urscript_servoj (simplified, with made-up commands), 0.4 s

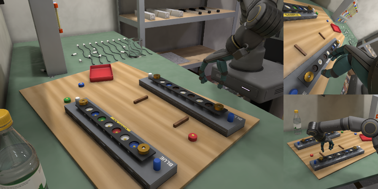R joints -18 38 34 75 -50 96 129, 468 210 129, 0 0 -100, 27 -96 0, 42, tips 13 12 104, 18 67 105, 3 67 105. Torso joints 461. Base. Camera 911 654 411, -38 -80 -47, -90 44 -3
servoj([-0.3110, 0.6685, 0.5876, 1.3122, -0.8759, 1.6744, 2.2590])
rq_move(123)
set_thumb([0.013, 0.012, 0.104])
set_index([0.018, 0.067, 0.105])
set_middle([0.003, 0.067, 0.105])
set_torso([0.461])
set_base([0.000, 0.000, 0.0000])

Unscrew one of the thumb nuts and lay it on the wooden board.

servoj([-0.4695, 0.9320, 0.5219, 0.9782, -0.8248, 1.8302, 2.4638])
rq_move(119)
set_thumb([0.013, 0.011, 0.104])
set_middle([0.003, 0.068, 0.105])
